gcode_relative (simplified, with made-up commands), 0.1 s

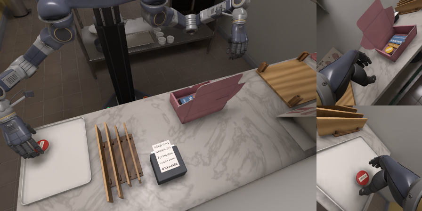R 454 -428 896, 2 1 -100, 96 27 2, 92, tips 15 -7 124, 21 100 126, 4 100 125, -13 101 122, -28 99 105. L 328 540 1007, 16 -6 -99, -93 34 -17, 42, tips 15 -18 124, 21 -75 126, 4 -76 125, -13 -76 122, -27 -78 109. Base. Camera 858 -52 1567, -52 20 -83, 33 94 3

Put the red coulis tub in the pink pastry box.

T1 G91 G1 X-0.1 Y0.0 Z-8.2 A0.0 B0.0 C0.0 S81.8
